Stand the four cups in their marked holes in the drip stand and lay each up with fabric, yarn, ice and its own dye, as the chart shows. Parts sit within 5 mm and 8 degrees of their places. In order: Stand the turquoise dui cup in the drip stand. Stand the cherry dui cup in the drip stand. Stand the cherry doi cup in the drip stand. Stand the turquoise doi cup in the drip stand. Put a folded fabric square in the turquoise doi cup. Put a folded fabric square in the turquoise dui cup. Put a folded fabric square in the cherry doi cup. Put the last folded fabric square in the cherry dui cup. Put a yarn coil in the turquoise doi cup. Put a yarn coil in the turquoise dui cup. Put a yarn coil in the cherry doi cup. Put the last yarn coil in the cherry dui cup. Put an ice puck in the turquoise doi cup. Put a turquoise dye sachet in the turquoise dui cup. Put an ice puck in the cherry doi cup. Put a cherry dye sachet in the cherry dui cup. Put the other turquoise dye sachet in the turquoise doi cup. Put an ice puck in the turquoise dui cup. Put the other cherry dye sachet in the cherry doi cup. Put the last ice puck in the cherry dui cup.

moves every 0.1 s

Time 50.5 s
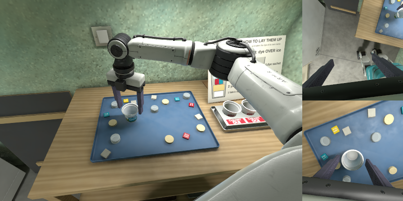C543 R476607351500600499593500463087e548540330 L405519257500600500588500547128e399476186 E472543

R500511500
R500505500
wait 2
R500500500500500500497
R500500500500500500496
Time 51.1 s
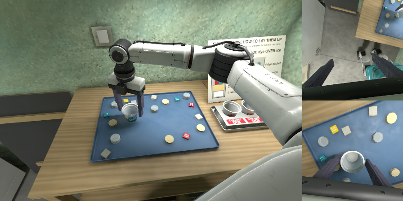C543 R476609351500600500593500463087e548542330 L405519257500600500588500547128e399476186 E472543

hold
hold
hold
R500500500500500500497
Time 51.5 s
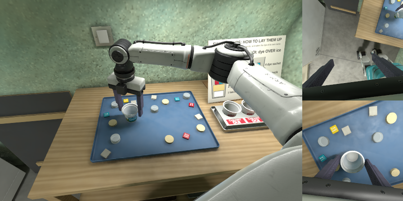C543 R476610351500600500593500463080e548542330 L405519257500600500588500547128e399476186 E472543

hold
R500500500500500500497
hold
R500500500500500500497
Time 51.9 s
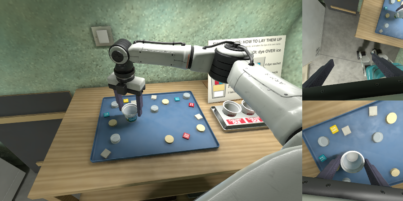C543 R476609351500600500593500463074e548542330 L405519257500600500588500547128e399476186 E472543

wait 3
R500500500500500500497
R500500500500500500509
R500500500500500500497
hold
hold
R500500500500500500496
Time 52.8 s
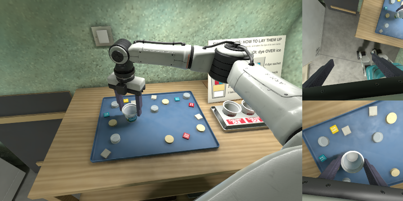C543 R476609351500600500593500463071e548542330 L405519257500600500588500547128e399476186 E472543

hold
hold
R502495500
R507489500500500500496
R516484501500500500509
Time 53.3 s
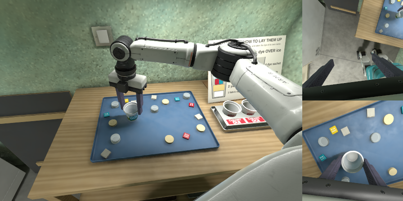C543 R478606351500600500593500463069e550541330 L405519257500600500588500547128e399476186 E472543

R527483502500501500497
R540482503e538490499
R550482503500502500500e546489497
R556483503500503499496
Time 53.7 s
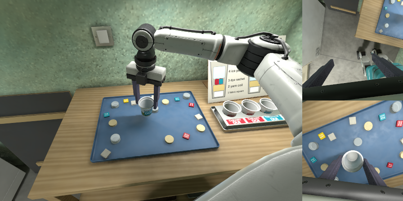C543 R494599352499600500592501462068e566537330 L405519257500600500588500547128e399476186 E472543

R560485504499503499509
R561486504499503500500
R562488503499503499497
R562489504499503499500
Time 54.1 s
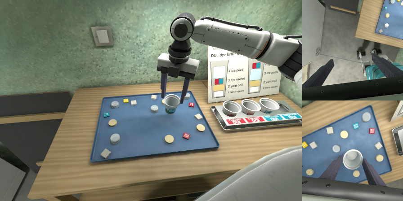C543 R523593353500600500590500457067e588535322 L405518257500600500588500547128e399476186 E472543

R562490504499504499500
R560491503500504499500
R538495502
R513499501500501499497
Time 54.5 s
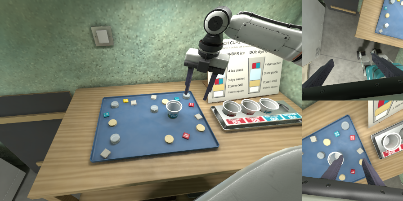C543 R543590354500600500588501453061e604535312 L405518257500600500588500547128e399476186 E472543

hold
R499500500500500500497
hold
R500500500
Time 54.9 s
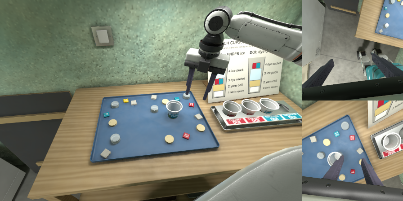C543 R544590354500600500588500453058e604535312 L405518257500600500588500547128e399476186 E472543

hold
R500500500500500500529
R497501500
R493502500
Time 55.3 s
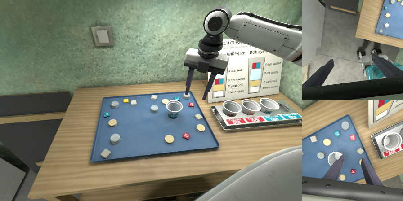C543 R543590354500600500588501453058e604535312 L405518257500600500588500547128e399476186 E472543

R486504501
R479507501
R473511501
R469514501500501500500
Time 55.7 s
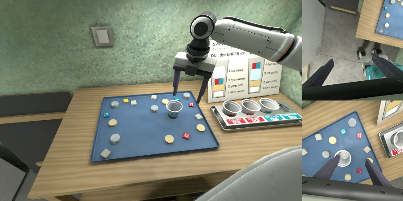C543 R533594355500600500588500453087e598536316 L405518257500600500588500547128e399476186 E472543

R471515501
R476515501
R485512501500500500500
R493509500
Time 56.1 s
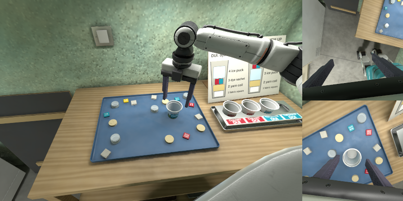C543 R524599355500600500588500452087e591538321 L405519257500600500588500547128e399476186 E472543

R497505500
R499502500
hold
hold
R500504500
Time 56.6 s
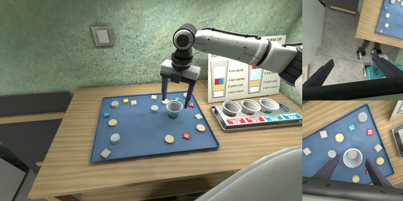C543 R524600355500600500588500452087e590539321 L405519257500600500588500547128e399476186 E472543

R499510500
R499516500
R499519500
R500516500
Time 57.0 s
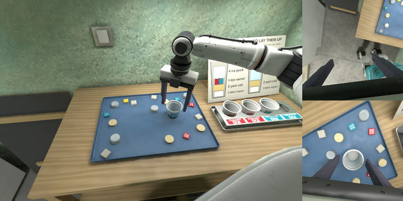C543 R523606355500600500588500452087e590541321 L405519257500600500588500547128e399476186 E472543

R500510500
R500505500
hold
hold
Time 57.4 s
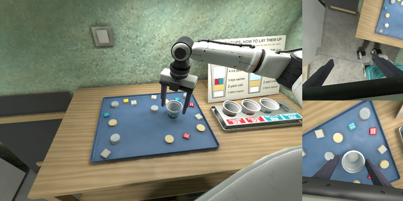C543 R523609355500600500588500452087e590542321 L405519257500600500588500547128e399476186 E472543

R500499500500500500497
hold
hold
hold
hold
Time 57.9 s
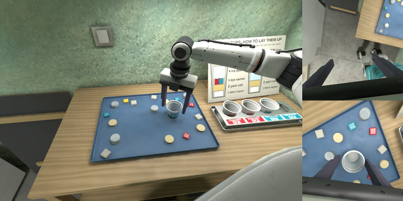C543 R523609355500600500588500452084e590542321 L405519257500600500588500547128e399476186 E472543

R500500500500500500497
hold
R500500500500500500497
hold
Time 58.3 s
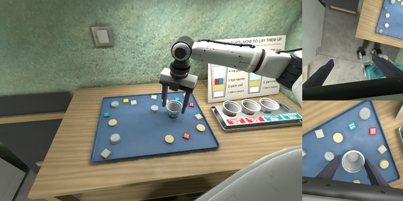C543 R523609355500600500588500452078e590542321 L405519257500600500588500547128e399476186 E472543

R500500500500500500497
hold
R500500500500500500497
hold
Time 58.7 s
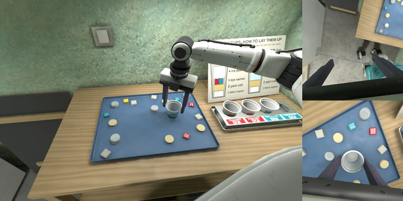C543 R523609355500600500588500452072e590542321 L405519257500600500588500547128e399476186 E472543

R500500500500500500497
hold
hold
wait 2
R501495500
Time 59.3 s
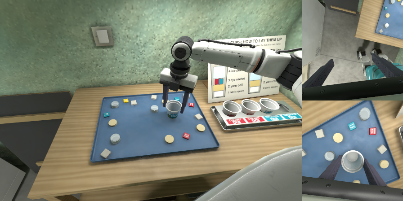C543 R523609355500600500588500452069e590542321 L405519257500600500588500547128e399476186 E472543

R504489500
R511482501e509489496
R520477501500501500500e515487492
R533474502e523491486
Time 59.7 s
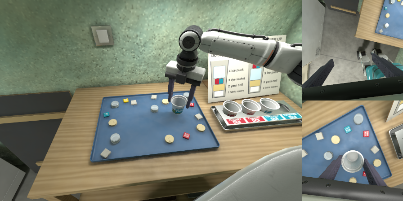C543 R530600356500600500587500452069e594538319 L405518257500600500588500547128e399476186 E472543

R545475502500502500500
R553478503500503500500
R557480503499503500500
R559483503499503499500
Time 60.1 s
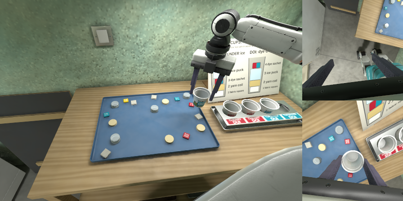C543 R553591357499600500586501448069e607536309 L405518257500600500588500547128e399476186 E472543

R560485503500504499500
R561488503500504499500
R561489503500504500500
R561491503500504499500
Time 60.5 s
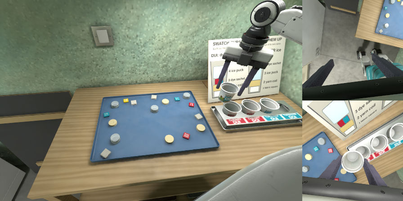C543 R580585358499600500582501443069e618535297 L405518257500600500588500547128e399476186 E472543

R561492503500504499500
R561494503500504499500
R562495503500504499500
R562496503500503499500
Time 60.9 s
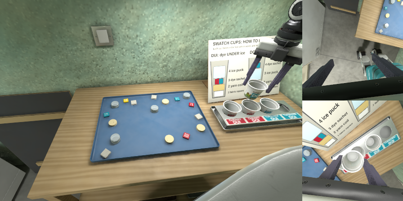C543 R607583359499600500579501439069e622535289 L405518257500600500588500547128e399476186 E472543

R562498503500503499500
R562500503500504499500
R561502504500504499500
R556505504500503499500
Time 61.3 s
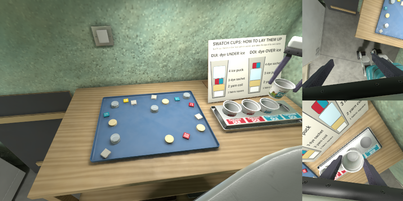C543 R630583360499600500576501435069e623535288 L405518257500600500588500547128e399476186 E472543

R550508503
R540511503501502498500
R530512503
R518512503
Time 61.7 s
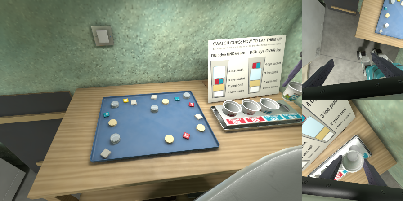C543 R649588360499600500574501433069e620535293 L405518257500600500588500547128e399476186 E472543

R509510502
R503506501500500499500
hold
hold
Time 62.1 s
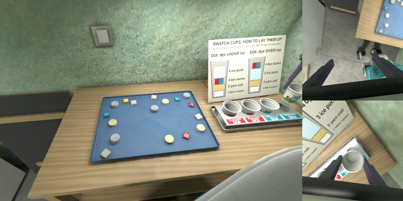C543 R651590361500600500574500433069e620535293 L405518257500600500588500547128e399476186 E472543

hold
R500505500
R500511500
R500519501
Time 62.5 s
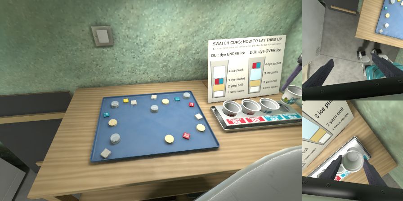C543 R651592361500600500574500433069e620535293 L405518257500600500588500547128e399476186 E472543

R501525501
R501527500
R500525499
R500521500
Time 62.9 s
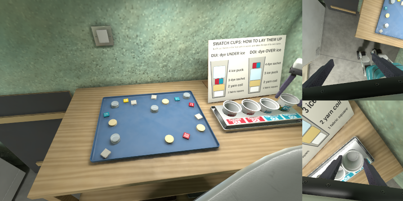C543 R651604361500600500574500433069e620536292 L405518257500600500588500547128e399476186 E472543

R500516500
R500511500
R500507500500500500518
hold
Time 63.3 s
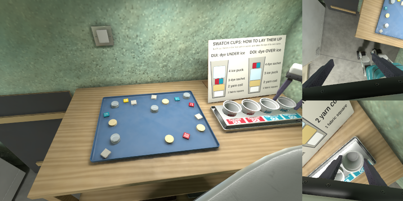C543 R651609361500600500574500433069e620537292 L405518257500600500588500547128e399476186 E472543

hold
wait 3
R500500500
hold
hold
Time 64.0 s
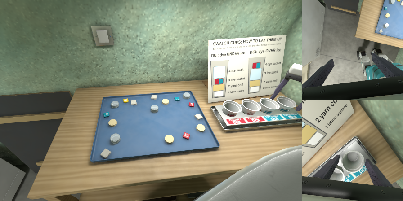C543 R651609361500600500574500433087e620537292 L405518257500600500588500547128e399476186 E472543

R500494500
R500486500
R499475500500499500500
R495469500500498500500
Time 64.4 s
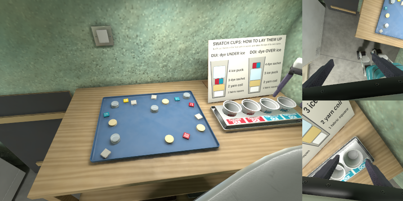C543 R650601361500600500575500434087e621536292 L405518257500600500588500547128e399476186 E472543

R476474502500496500500
R455484504500494500460
R442493504500492500460
R437499504499492500460
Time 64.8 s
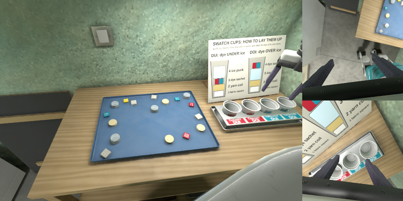C543 R631595363501600501581499441087e623535288 L405518257500600500588500547128e399476186 E472543

R435503504499491501500
R433504505499490502460
R433503505500490501480
R433503505500489501500
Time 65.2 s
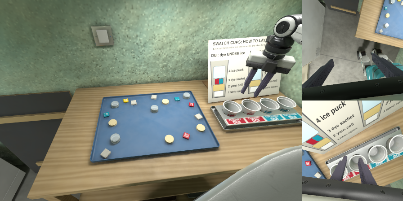C543 R602596365501600501589499454038e621535291 L405518257500600500588500547128e399476186 E472543

R435504504500489501500
R435505504499489501500
R435504505499489501500e480505528
R435504505500489501500e478503528
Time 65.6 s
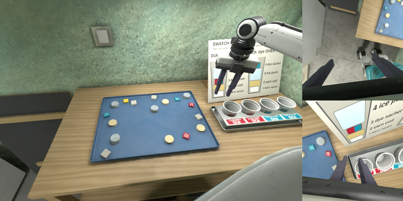C543 R574598367501600500595499469038e614538302 L405519257500600500588500547128e399476186 E472543

R435504505500488501500
R436504504500488501500
R436504505500489500500
R436504505500489500500
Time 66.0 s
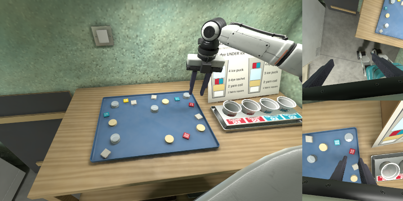C543 R546599369501600500599499486038e600540315 L405518257500600500588500547128e399476186 E472543

R435504504500489501500
R436505505500489501500e456502523
R436506505501490501500
R435506505501490501500
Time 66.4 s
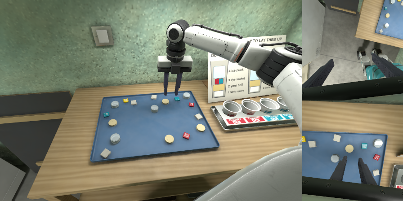C543 R517602371500600500600500502038e580542326 L405518257500600500588500547128e399476186 E472543

R436506504500490500500
R437507505501491500500
R440508505501492501500
R446508504501493501500
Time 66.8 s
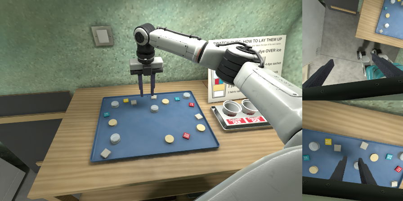C543 R491605373500600499599500515038e555543330 L405518257500600500588500547128e399476186 E472543

R456508504501495500500
R465508503501496500500
R477508503
R487508502
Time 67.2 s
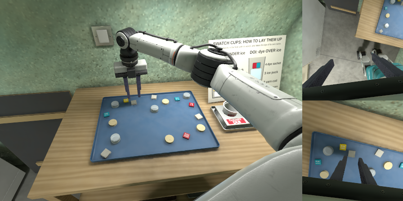C543 R477608374501600499598500520038e537544329 L405518257500600500588500547128e399476186 E472543

R495505501
hold
hold
R500506500e502499500
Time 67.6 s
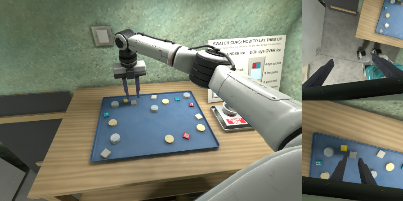C543 R476609374500600500598500520038e535544328 L405518257500600500588500547128e399476186 E472543

R500512500
R500518500
R500522500
R499519500
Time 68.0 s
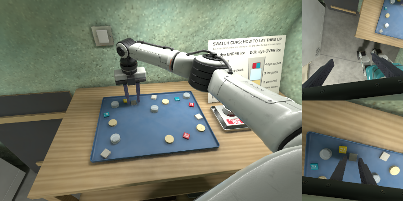C543 R476618374500600500598500520038e535547328 L405518257500600500588500547128e399476186 E472543

R500512500
R500505500
hold
R500500500500500500486
hold
